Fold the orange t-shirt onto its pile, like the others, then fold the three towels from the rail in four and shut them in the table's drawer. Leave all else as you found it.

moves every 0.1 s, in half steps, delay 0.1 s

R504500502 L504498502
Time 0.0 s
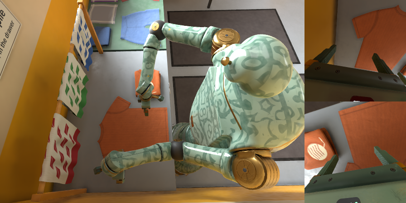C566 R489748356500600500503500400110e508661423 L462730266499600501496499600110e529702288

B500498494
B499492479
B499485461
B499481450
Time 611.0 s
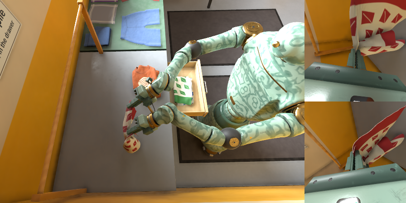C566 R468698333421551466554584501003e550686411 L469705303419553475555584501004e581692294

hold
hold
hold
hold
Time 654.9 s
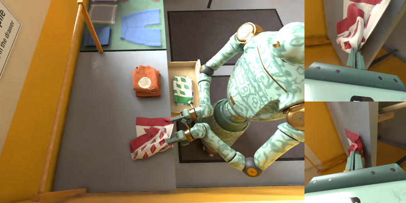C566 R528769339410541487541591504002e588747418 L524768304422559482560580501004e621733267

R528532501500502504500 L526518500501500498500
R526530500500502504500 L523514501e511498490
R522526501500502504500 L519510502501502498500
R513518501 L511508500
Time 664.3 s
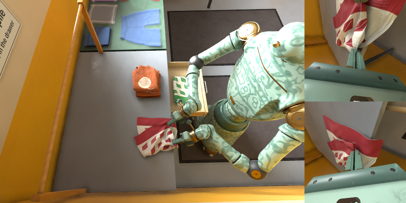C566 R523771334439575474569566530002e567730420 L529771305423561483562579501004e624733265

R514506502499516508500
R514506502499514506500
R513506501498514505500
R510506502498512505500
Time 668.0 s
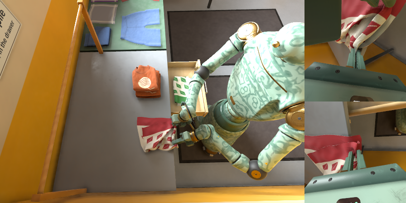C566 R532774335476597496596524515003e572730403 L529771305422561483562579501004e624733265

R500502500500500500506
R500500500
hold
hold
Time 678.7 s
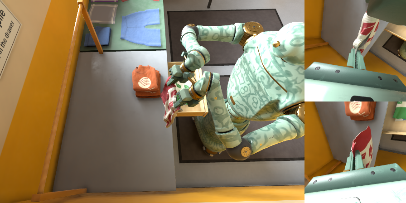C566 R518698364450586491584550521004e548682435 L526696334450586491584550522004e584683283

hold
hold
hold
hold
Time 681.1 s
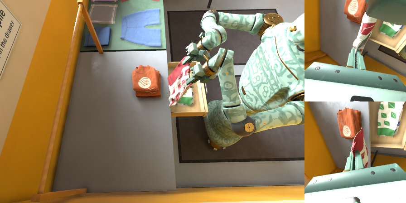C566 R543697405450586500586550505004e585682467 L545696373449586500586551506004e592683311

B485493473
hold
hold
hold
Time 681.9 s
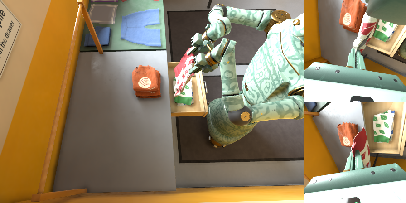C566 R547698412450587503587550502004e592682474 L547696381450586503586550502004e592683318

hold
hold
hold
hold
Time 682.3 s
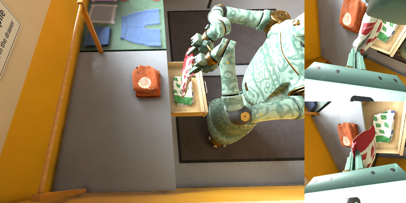C566 R547698412450587503587550502004e592682474 L547696381450586503586550502004e592683317

hold
hold
hold
hold
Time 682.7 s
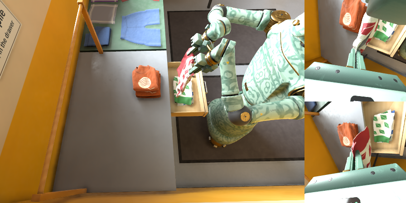C566 R547698412450587503587550502004e592682474 L547696381450586503586550502004e592683317

hold
hold
hold
hold
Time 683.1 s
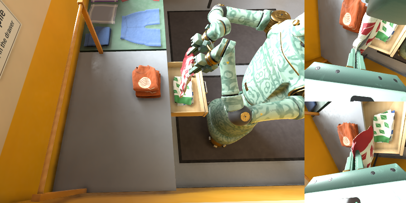C566 R547698412450587503587550502004e592682474 L547696381450586503586550502004e592683317

hold
hold
hold
hold
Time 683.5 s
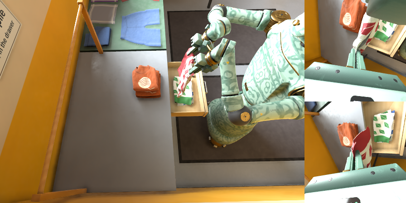C566 R547698412450587503587550502004e592682474 L547696381450586503586550502004e592683317

hold
hold
hold
hold
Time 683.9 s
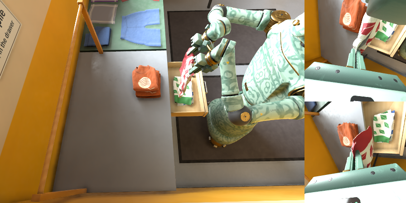C566 R547698412450587503587550502004e592682474 L547696381450586503586550502004e592683317

hold
hold
hold
hold
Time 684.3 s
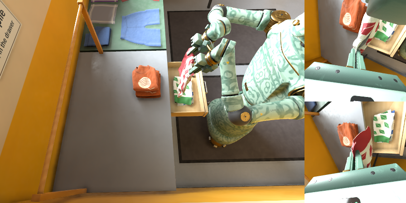C566 R547698412450587503587550502004e592682474 L547696381450586503586550502004e592683317

hold
hold
hold
hold
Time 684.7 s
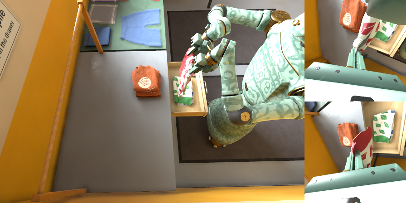C566 R547698412450587503587550502004e592682474 L547696381450586503586550502004e592683317

hold
hold
hold
hold
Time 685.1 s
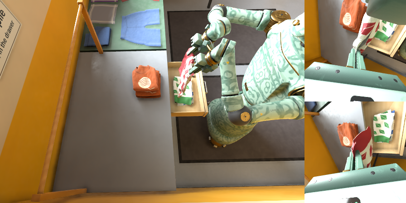C566 R547698412450587503587550502004e592682474 L547696381450586503586550502004e592683317

hold
R511506505 L511506505
R521510511 L521510511
R528514517 L528514517
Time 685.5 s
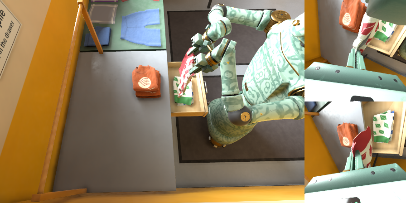C566 R549699414450586503587550502004e593682476 L549697382450586503586550502004e592683317

R531516518 L531516520
R533520519 L532520521499500497500
R533522519 L533522519
R534526522502500496500 L535526520
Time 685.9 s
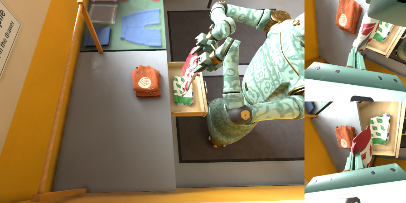C566 R556703418450587502587550502004e595683482 L557702386450587502587550502004e592682319

R536528522 L537528521501502498500
R535530520e513510525 L537532521e498506510
R535534520e514516523 L535534520e499510513
R533538519499502497500 L533538519501500498500e499510513
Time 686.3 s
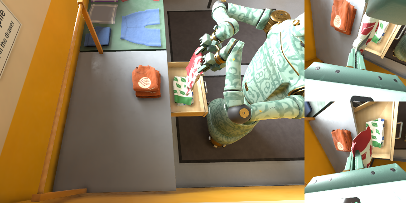C566 R563709422451587503587549502004e598686488 L564707390451587503587549501004e591684320

R533540519500502496500 L533540519502500496500e499510513
R534544517 L533544519e499516513
R532546516502500496500 L532548516502502496500e501520512
R529548515 L529550515e502524510
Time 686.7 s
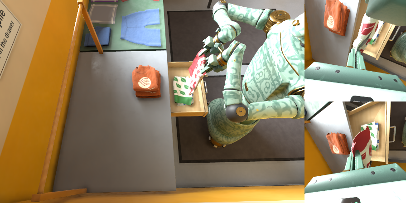C566 R570718426453588503588547501004e602691493 L571716394453588504588547502004e592688323

R525548513502502496500 L526550511502500496500e504530511
R518548508 L520550509
R511546505502500496500 L513546506499502497500
R508544501502500496500 L508544501500502496500
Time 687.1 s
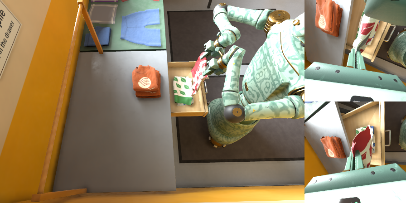C566 R574727428455589504589545501004e605698495 L575727396455589504589545502004e593696324

R506542501 L507542499
R504538500499500497500 L505538498501500498500
R504534500 L504536500501500498500
R503532499501500498500 L502532501
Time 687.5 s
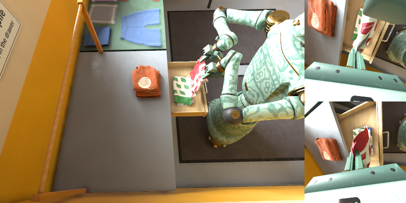C566 R575735428456590504590544501004e607704495 L576735396457590505590543502004e595703323

R502528501502500496500 L500526500499500497500e506520501
R500516500 L501516498
hold
hold
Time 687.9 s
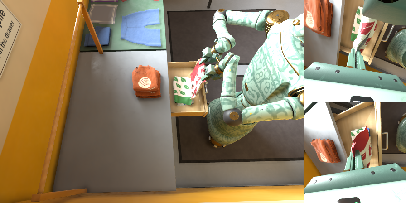C566 R575739428458591505591542502004e608706495 L576738396458591504591542501004e596706324

R502502501 L500502500
hold
hold
hold
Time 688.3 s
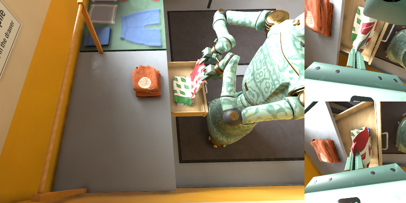C566 R575739428458591505591542502004e608706495 L576738396458591504591542501004e596706324

hold
hold
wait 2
R500508500 L500508500
R498516499 L499516502
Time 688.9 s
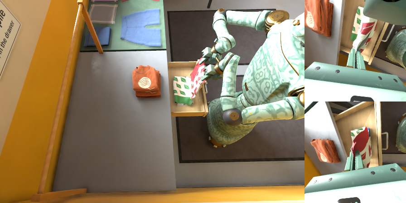C566 R575739428458591505591542502004e608706495 L576738396458591504591542501004e596707324

R497520501e509520500 L497520501
R496522500497500501500e511520500 L496522500
R494522499e508516501 L494522499
R491522500 L492522499
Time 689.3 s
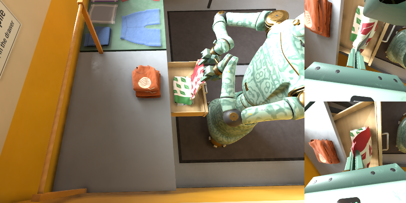C566 R574743428458590504591542501004e610711495 L575742396458591504591542501004e597710324

R487522501 L487522499
R483522499 L483522499
R481522498 L480522500
R478522499 L478524499
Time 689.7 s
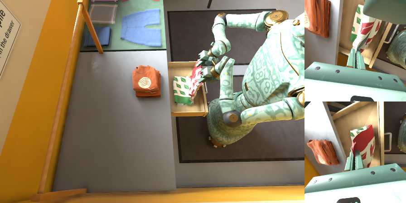C566 R571747428458590504591542501004e611714494 L572747396458591504591542502004e599714323

R474524500 L474524500
R472528499 L474526500
R472528499 L472528499501500498500
R472528499499500497500 L470530498
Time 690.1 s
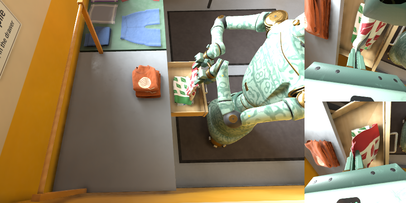C566 R565753428458590504591542501004e612717492 L565753396458591504591542502004e600716324

R470530500 L470530500
R468530499 L468530499
R468530499 L468528499
R468528499500500500500 L468528499501500498500
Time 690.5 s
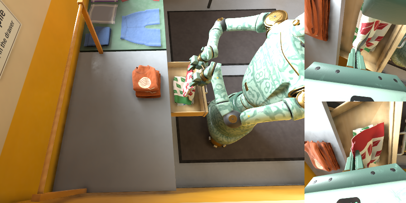C566 R558759427459591504591541501004e612720489 L559758396459591504591541502004e601718325

R470528500 L470530498
R470528498501500498500 L470530498
R470528498 L472528499
R472526499498500499500 L471526501501500498500
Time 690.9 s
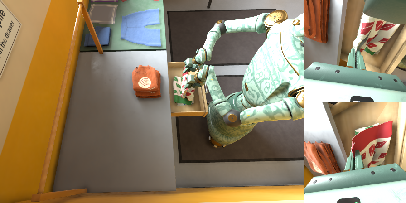C566 R551765427460592505592540502004e611722486 L552764396460592504592540502004e602719327

R474526500498500499500 L472526499
R474524500 L474524500
R475522498501500498500 L476522500501502498500
R477522499 L477522499
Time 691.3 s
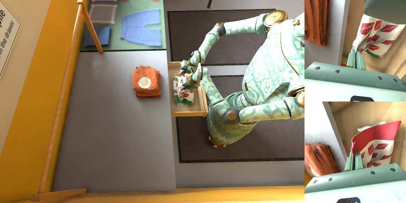C566 R545771427461592504592539501004e610723482 L545770396462592505592538502004e602719330

R478520499 L479520497500500500500
R480518500 L481518498
R482516501 L482516501500500500500
R485514500499500497500 L485514500
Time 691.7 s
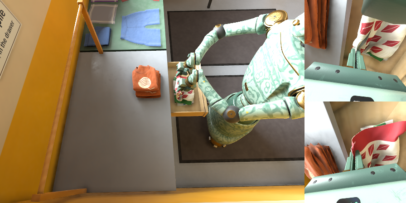C566 R541774427462592504592538501004e608723479 L541773396462592505592538502004e601719333

R492510499
R498504499500500500500 L498504499
hold
hold
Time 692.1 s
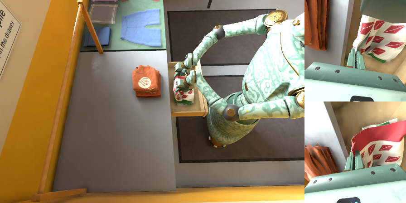C566 R539775427462592504593538502004e608723478 L540775395462592505592538502004e601719334

hold
R502502501
L502502501501500498500
hold
hold
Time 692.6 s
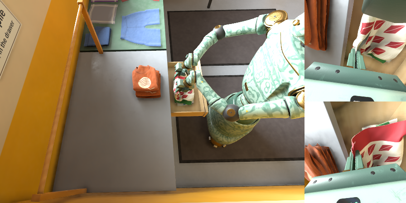C566 R539775427462592504593538501004e608723478 L540775396463593505593537502004e601719334

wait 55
R502508501501500498500 L502506501498500499500
R504514502 L502512501499500497500
R506516501501500498500 L504514500500500496500
R507514499500500496500 L509514500500500496500
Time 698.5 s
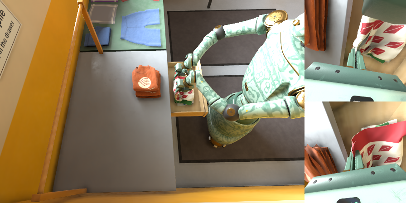C566 R540777427463593505593537502004e608724478 L540776396464593505593536502004e602719335

R512512499 L512514499
R515512500 L515514500499500497500
R522512501501500498500 L522512501500500496500
R525512502502500496500 L525510502
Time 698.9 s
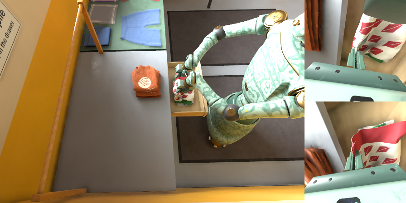C566 R542780427465593504594535502004e610725479 L543779396466594504594534501004e603721334

R528512501500500496500 L526512500501500498500
R528514501500500496500 L528512501502500496500
R526514500 L528514501500500496500
R526516500502500496500 L526516500
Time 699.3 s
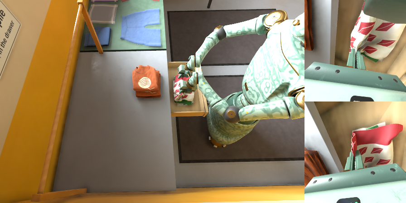C566 R548782427467594505595533502004e612726481 L548781396468595505595532502004e604723332

R526518500500500496500 L526518500499500497500
R524518500 L524518500500500496500
R523520501499500497500 L523520501
R522520501 L523520501502500496500
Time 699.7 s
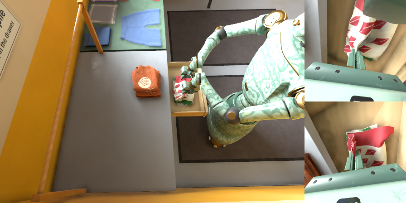C566 R553785428469595504595531502004e614728482 L554784396470595504595530502004e606726331

R520518500502502496500 L522518501
R520518500 L518518499499500497500
R518520499499500497500 L515520500499500497500
R515518500 L514518502
